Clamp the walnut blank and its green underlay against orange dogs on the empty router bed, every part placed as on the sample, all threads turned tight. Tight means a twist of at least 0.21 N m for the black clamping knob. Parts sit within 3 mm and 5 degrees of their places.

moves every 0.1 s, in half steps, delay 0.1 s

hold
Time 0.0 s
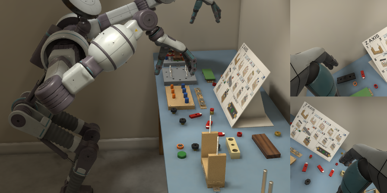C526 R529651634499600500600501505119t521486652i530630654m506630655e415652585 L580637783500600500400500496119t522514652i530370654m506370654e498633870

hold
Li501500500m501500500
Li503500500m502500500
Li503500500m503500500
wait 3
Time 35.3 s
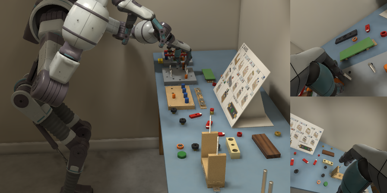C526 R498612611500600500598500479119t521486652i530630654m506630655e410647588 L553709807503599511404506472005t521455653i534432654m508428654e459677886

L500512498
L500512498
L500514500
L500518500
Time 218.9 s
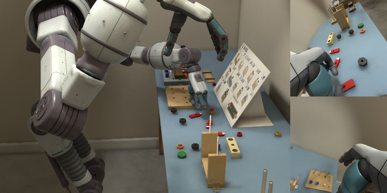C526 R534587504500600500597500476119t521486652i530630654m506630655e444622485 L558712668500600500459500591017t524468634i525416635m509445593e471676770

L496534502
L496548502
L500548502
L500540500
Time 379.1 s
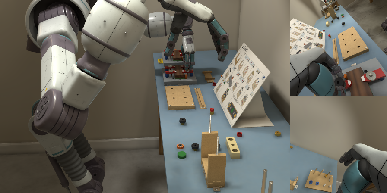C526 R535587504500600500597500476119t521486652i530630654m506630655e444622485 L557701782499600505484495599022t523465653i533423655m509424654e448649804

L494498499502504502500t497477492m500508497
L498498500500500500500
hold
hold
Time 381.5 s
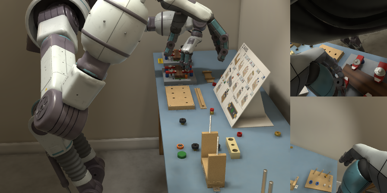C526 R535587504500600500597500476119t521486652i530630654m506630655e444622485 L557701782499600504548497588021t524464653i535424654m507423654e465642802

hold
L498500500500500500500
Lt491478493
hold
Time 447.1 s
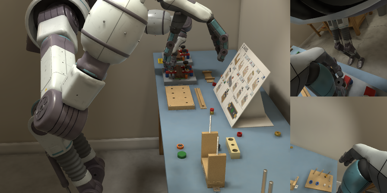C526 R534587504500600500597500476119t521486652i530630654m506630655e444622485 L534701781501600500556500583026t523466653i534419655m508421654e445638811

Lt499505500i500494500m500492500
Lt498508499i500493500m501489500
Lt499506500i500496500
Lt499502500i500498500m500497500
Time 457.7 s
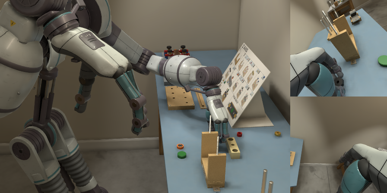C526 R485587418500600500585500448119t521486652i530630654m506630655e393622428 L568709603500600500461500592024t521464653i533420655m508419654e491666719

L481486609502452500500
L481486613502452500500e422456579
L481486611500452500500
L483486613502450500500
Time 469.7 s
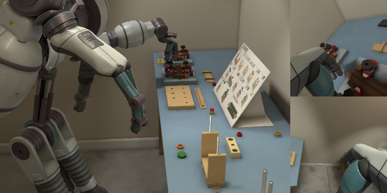C526 R485587419500600500585500448119t521486652i530630654m506630655e393622428 L539702813500600499452499412039t515473653i533414654m509413654e421654743

L533500467t505493499
L506500454t505499500
L485498452t504503501
L465500466t503507502
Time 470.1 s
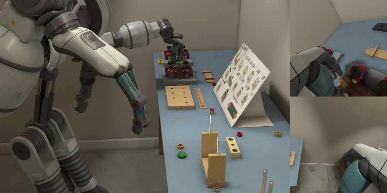C526 R485587418500600500585500447119t521486652i530630654m506630655e393622428 L543701805500600500452500412027t523461652i533414654m509413654e421655742

L451504485t499510502
L453504512t496510501
L461506534t490510501
L483506553
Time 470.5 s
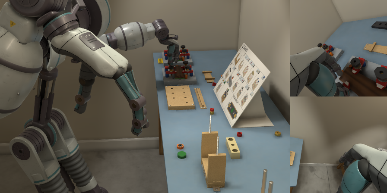C526 R485588417500600500585500447119t521486652i530630654m506630655e393622428 L536701804500600500452500412047t529481654i533414654m509413654e415656740

L507506557t489493499e521482516
L534504543t494486498
L548502523t500484499
L547500492t505487499
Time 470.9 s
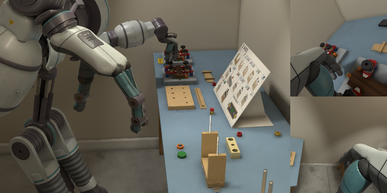C526 R485587419500600500585500448119t521486652i530630654m506630655e393622428 L539702813500600499452499412039t512473652i533414654m509413654e420653743

L535500467t508492500
L511498453t508498500
L485500452t506502501
L465502466t503505501
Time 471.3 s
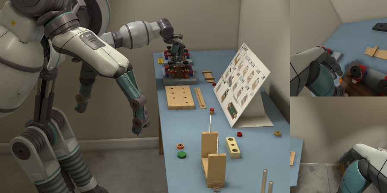C526 R485587418500600500585500447119t521486652i530630654m506630655e393622428 L543701805500600500452500412027t524461651i533414654m509413654e421655742

L453504483t500508502
L457500490t496509502e461502490
L467496487t491510502e467498493
L481496490t490506500
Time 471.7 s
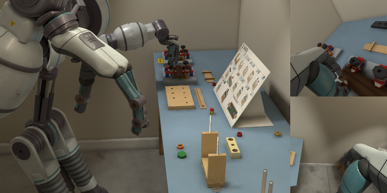C526 R485587418500600500585500448119t521486652i530630654m506630655e393622428 L536701801500600500452500412037t525471654i533414654m509413654e413656740

Lt493502499
Lt498499499
Lt501497500
hold
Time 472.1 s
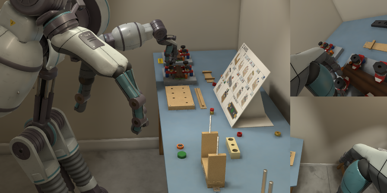C526 R485587418500600500585500448119t521486652i530630654m506630655e393622428 L535701800500600500452500412038t520472653i533414654m509413654e412656739

hold
hold
L500500498
hold
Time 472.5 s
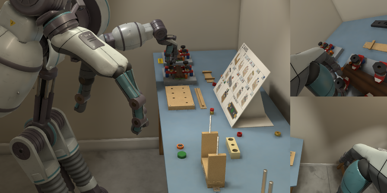C526 R485587418500600500585500448119t521486652i530630654m506630655e393622428 L535701800500600500452500412037t521471653i533414654m509413654e413656739

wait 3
Lt500497500i500502500m500503500
Lt500495500i500504500m500505500
Lt500495500i500504500m500505500
Lt500495500i500504500m500505500
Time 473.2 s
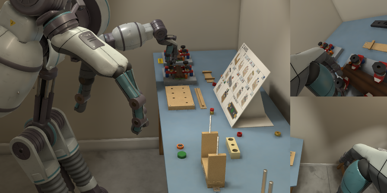C526 R485587418500600500585500447119t521486652i530630654m506630655e393622428 L535701800500600500452500412030t521467653i533417654m509417654e413656739

Lt500501500i500504500m500505500
Li500504500m500501500
Li500504500m500499499
L500500500i500505500
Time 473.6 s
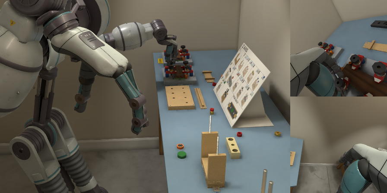C526 R485587418500600500585500448119t521486652i530630654m506630655e393622428 L535701800500600500452500412027t521468654i533422655m509419654e413656739

Lt501492498i500502499m500505499
Lt501483496i499506498m500509498
Lt501486497i499505498m500507498
Lt501486497i499506498
Lt501484496i499507498m499508497
Lt501483496i499508498m499509497
hold
L500500500500508500500t501483495
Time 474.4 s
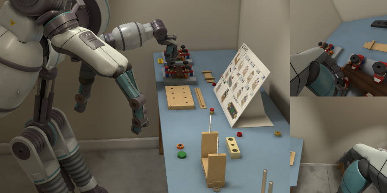C526 R485587418500600500585500447119t521486652i530630654m506630655e393622428 L535701800500600500452500412023t522465653i533423654m509421654e413656739

L500500500500526500500
L500500500500546500500
L502502500498566500500t501482495i499508497
L502502500498576500500t501479494i499509497m500510496
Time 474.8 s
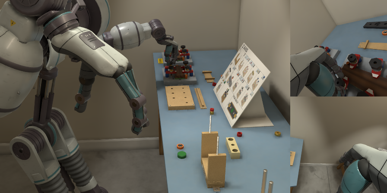C526 R485587418500600500585500448119t521486652i530630654m506630655e393622428 L535701800499600500433500425023t522465653i534423654m509421654e408651742

L502502500498578498500t502476493i498510497m500511496
L502500500498578498500t502475492m500512495
L500500498496576498500
L500500496496576500500i499510496m499511495
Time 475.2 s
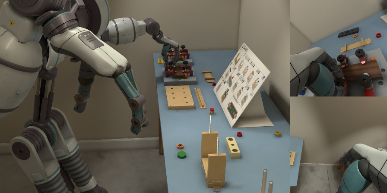C526 R484587418500600500585500448119t521486652i530630654m506630655e393622428 L535701800499600501404500472022t521465653i533424654m509422654e407642747

L500498496498578500500
L500498496498582500500
L500498496496584500500
L502498496496584502500
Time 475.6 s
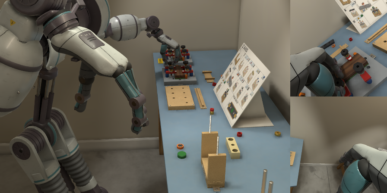C526 R485587418500600500585500448119t521486652i530630654m506630655e393622428 L534701799500600501404500527021t521465653i534425653m508422654e418639750

L502498496498584502500
L502498498498584502500
L502498498498584502500
L502498498500584502500
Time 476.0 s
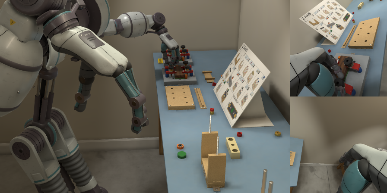C526 R485587418500600500585500448119t521486652i530630654m506630655e393622428 L534701800501600500435500576021t522465653i534425653m508422654e437634755

L502498498500584502500e603448514
L500498498500580504500
L500496498500554504500t498475492i498508498
hold
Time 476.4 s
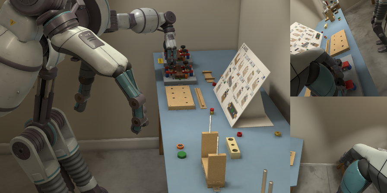C526 R485587418500600500585500447119t521486652i530630654m506630655e393622428 L534701800501600501486500599021t526465653i534425653m508423653e454625757

Lt495475492
hold
L500498496500502502500
L500498496500512502500t494475492
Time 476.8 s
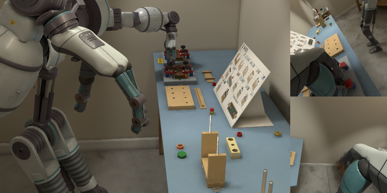C526 R484587418500600500585500447119t521486652i530630654m506630655e393622428 L534701800501600500490500599021t526465653i533424654m508423653e455625757

L500496498500524502500
L500498498500538502500
L500498498500546502500
L500496498500550502500t493475492m501510496
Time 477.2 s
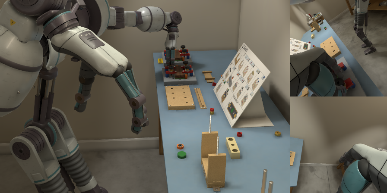C526 R485587418500600500585500447119t521486652i530630654m506630655e393622428 L534701800500600500509500600021t525465653i533424654m508423653e462622756

L500496498500550502500
L500498498500534502500e524480498
L500496496500516502500t491475492
hold
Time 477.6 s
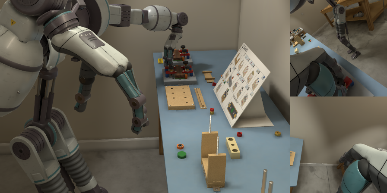C526 R485587418500600500585500448119t521486652i530630654m506630655e393622428 L534701800500600500535500594021t526465653i533424654m509423654e467619756

hold
L500500500500500500500
hold
L500498498t490476492
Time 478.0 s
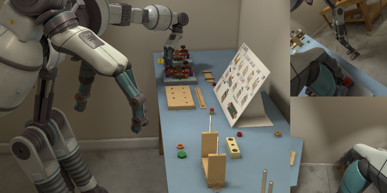C526 R485587418500600500585500447119t521486652i530630654m506630655e393622428 L534701800501600499535500594021t525464653i533424654m509422654e467619756

hold
Lt496479493i499508497m500509496
Lt496490497i500503499m500504498
L500498496t500501500i499500500m500501500
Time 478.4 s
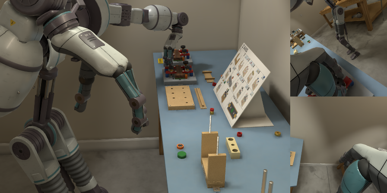C526 R485587418500600500585500448119t521486652i530630654m506630655e393622428 L534701800501600499535500594022t525465653i534424654m509422654e467619756

L500498496502504502500i500499500m500499500
L500498496t499500500
Lt499500500i500499500m500499500
Lt498500500i500498500m500498500
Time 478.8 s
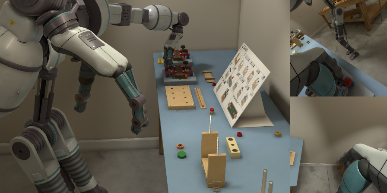C526 R485587418500600500585500447119t521486652i530630654m506630655e393622428 L534701800500600500537500593026t527468654i534423654m509421654e467619756

Lt497504499i500493500m500494500
Lt495507499i500490500m500491500
Lt495507499
Lt497503500
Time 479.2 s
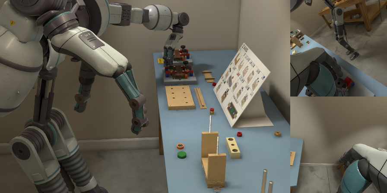C526 R485587418500600500585500447119t521486652i530630654m506630655e393622428 L534701800500600500537500593039t523473653i534414654m509414654e467619756

Lt499499500
Li500499500
Lt500498500
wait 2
L500500500500474500500
L502500500500448500500
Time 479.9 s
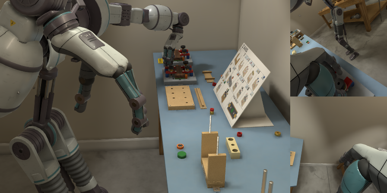C526 R485587418500600500585500447119t521486652i530630654m506630655e393622428 L534701800500600500536500593041t521473653i534411654m509412654e466619756

L498502498500422500500
L500502498502408498500
L498502500502398498500e383546503
L500498502500396498500
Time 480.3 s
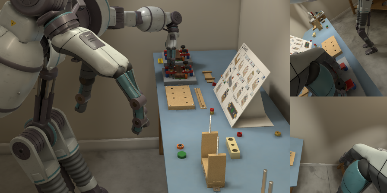C526 R485587418500600500585500448119t521486652i530630654m506630655e393622428 L535701799499600501480499598041t521473653i534411654m509412654e449627757

L500496502500396498500
L500498500502396498500
L502498500502400496500e380540474
L502498500502406496500
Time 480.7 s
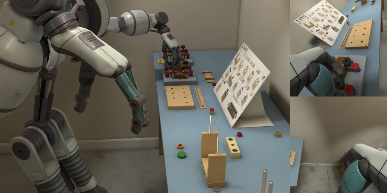C526 R485587418500600500585500448119t521486652i530630654m506630655e393622428 L535701799498600500419498559041t521473653i534411654m509412654e425636753

L500498500500436496500
L500500500500472496500
hold
hold
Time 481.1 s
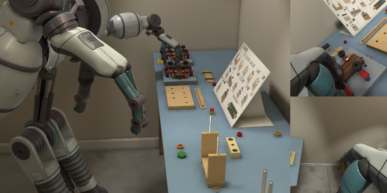C526 R484587418500600500585500447119t521486652i530630654m506630655e393622428 L535700800500600500403500525041t521473653i534411654m509412654e416638751

hold
hold
hold
L498502500
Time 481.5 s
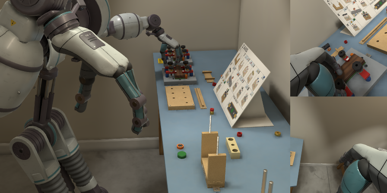C526 R485587418500600500585500448119t521486652i530630654m506630655e393622428 L535700800500600500403500526041t521473653i534411654m509412654e416638751

hold
hold
hold
hold
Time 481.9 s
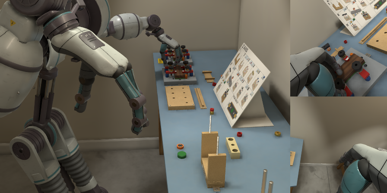C526 R485587418500600500585500448119t521486652i530630654m506630655e393622428 L535701800500600500403500526041t521473653i534411654m509412654e416638750

Lt500496500i500503500m500504500
Li500504500
Lt500496500m500504500
Lt500497500i500504500m500504500
Lt500497500i500504500m500504500
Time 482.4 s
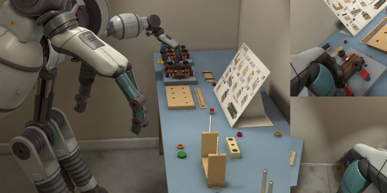C526 R485587418500600500585500448119t521486652i530630654m506630655e393622428 L535701800500600500403500526033t522469653i533416654m509417654e416638750

Lt500502500i500504500m500504500
Li500504500m500504500
Li500504500m500504500
Li500504500m500504500
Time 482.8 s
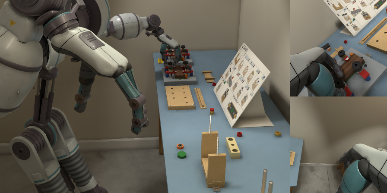C526 R485587418500600500585500447119t521486652i530630654m506630655e393622428 L535701800500600500403500526029t521471653i534421654m509421654e416638750

Li500504500m500499500
Li500504500
Li500504500
Lt500496500i500501500m500502500
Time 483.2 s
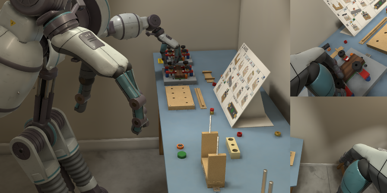C526 R485587418500600500585500447119t521486652i530630654m506630655e393622428 L535701800500600500403500526028t521471653i534425655m509420654e416638750

Lt501487498i499505498m499506498
Lt502478494i498509496m499510496
Lt501483496i499508497m499508497
Lt501483496i499509497m500509497
hold
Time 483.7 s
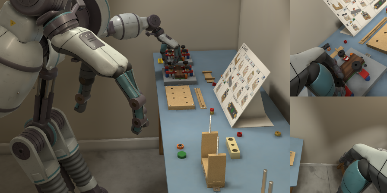C526 R485587418500600500585500448119t521486652i530630654m506630655e393622428 L535701800500600500403500526022t522467653i534426654m509423654e416638750

Lt501483496
Lm499509497
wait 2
L500500500500506500500
L500500500500516500500
L500500500500526500500
L500500500500534500500
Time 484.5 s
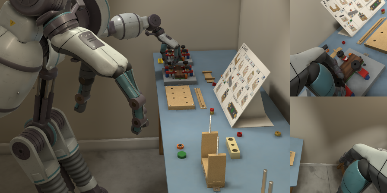C526 R485587418500600500585500448119t521486652i530630654m506630655e393622428 L535701800500600500406500535022t523467653i534426654m508423654e419638751

L498500500498538502500t499481495m500509497
L498500500498540502500t499478494i498510497m500510496
L498500500500540500500t499476493i497512496m500511495e541480514
L498500500500540500500
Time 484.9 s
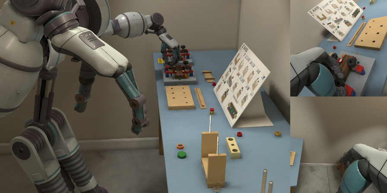C526 R485587418500600500585500448119t521486652i530630654m506630655e393622428 L535701800500600500420500559022t523466653i534426654m509424654e427636753

L498500500500540502500
L498500502498540502500
L498500502498540502500
L498500502500540502500
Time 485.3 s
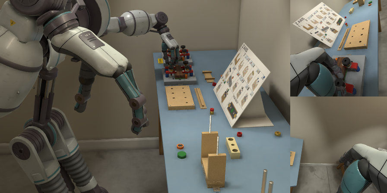C526 R485587418500600500585500447119t521486652i530630654m506630655e393622428 L535701800500600500439501580022t524466653i533425654m509424654e437632755

L496500502500540500500t497477493
L496500502500540500500
L496500502500532502500
L498498502500522502500
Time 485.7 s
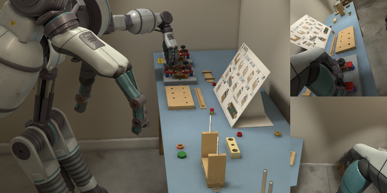C526 R485587418500600500585500447119t521486652i530630654m506630655e393622428 L534701800501600500462500593022t524466653i533425654m509424654e446629756

L496500502500516502500
L496500502500514500500
L496500502502514500500t495477493e514484505
L496500502502514502500
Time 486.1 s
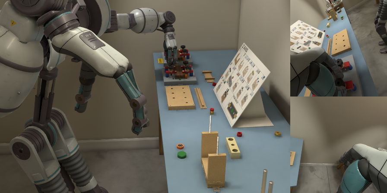C526 R485587418500600500585500447119t521486652i530630654m506630655e393622428 L534701800501600500472500596021t524465653i533424655m509424654e449627757

L496500502500516502500
L498500500500496498500
L498500500t493478493i499515495
hold
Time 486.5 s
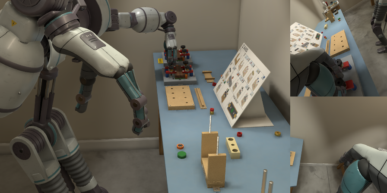C526 R485587418500600500585500448119t521486652i530630654m506630655e393622428 L534701800501600500472500596021t523465653i534424655m509423654e448627757

hold
L500500500500502502500
L500500500500506502500
L498498500500516500500
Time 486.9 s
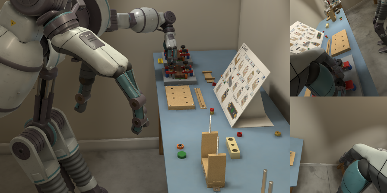C526 R485587418500600500585500448119t521486652i530630654m506630655e393622428 L534701800501600500473500596021t523465653i535425655m509424654e450626757

L498498502500528500500
L498500502500542500500
L498500502500544500500
L496498500502528500500
